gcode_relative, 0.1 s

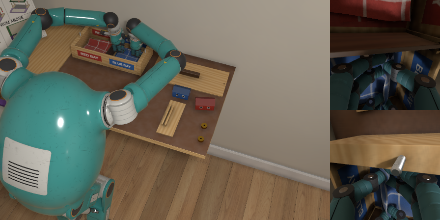R 648 -82 43, 34 5 -94, -94 1 -34, 0, tips 0 -6 144, 12 6 144, -12 7 147. L 645 9 44, 33 -5 -94, 94 1 33, 0, tips 0 6 145, 12 -6 143, -12 -5 147. Base. Camera -759 -649 1349, 63 18 -75, 33 -94 4

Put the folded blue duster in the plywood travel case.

T1 G91 G1 X0.2 Y0.3 Z-0.7 A0.0 B0.0 C0.0 S0.5
T2 G91 G1 X0.6 Y0.1 Z-0.8
